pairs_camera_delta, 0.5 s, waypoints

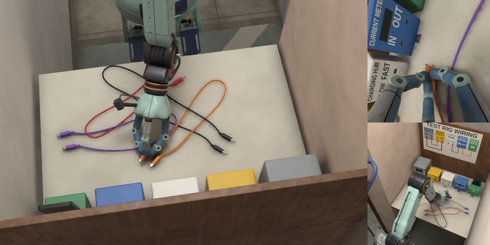R -94 70 1414, -16 96 24, 14 -22 97, 4, tips 0 -7 146, 11 5 146, -10 5 147. Base. Camera 1328, -1 -45 -90

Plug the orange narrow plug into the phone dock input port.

position x=+0 y=-10 z=-18 rotation rx=+0.0 ry=+0.0 rz=+0.0 grip=-4 thumb thumb_x=+0 thumb_y=+5 thumb_z=-2 index index_x=-9 index_y=-3 index_z=-4 middle middle_x=+9 middle_y=-4 middle_z=-5 | base forward=+0 left=+0 turn_left=+0.0
